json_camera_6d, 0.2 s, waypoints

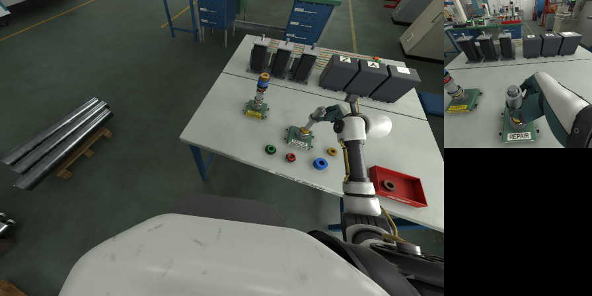R 435 -146 668, -46 1 89, 67 -66 35, 19, tips 16 23 124, 15 70 126, 6 44 73, -10 40 65, -21 39 59. Base. Camera 693, 0 -51 -86
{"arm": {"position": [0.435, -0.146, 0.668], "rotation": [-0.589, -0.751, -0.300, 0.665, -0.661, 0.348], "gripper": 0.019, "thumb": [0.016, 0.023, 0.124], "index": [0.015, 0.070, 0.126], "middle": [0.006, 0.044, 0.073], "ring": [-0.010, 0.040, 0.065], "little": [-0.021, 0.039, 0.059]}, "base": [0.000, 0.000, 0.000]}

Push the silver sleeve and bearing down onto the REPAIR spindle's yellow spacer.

{"arm": {"position": [0.434, -0.134, 0.684], "rotation": [-0.589, -0.752, -0.297, 0.666, -0.660, 0.348], "gripper": 0.004, "thumb": [0.017, 0.049, 0.116], "index": [0.019, 0.043, 0.116], "middle": [0.006, 0.044, 0.070], "ring": [-0.010, 0.040, 0.062], "little": [-0.021, 0.039, 0.057]}, "base": [0.000, 0.000, 0.000]}
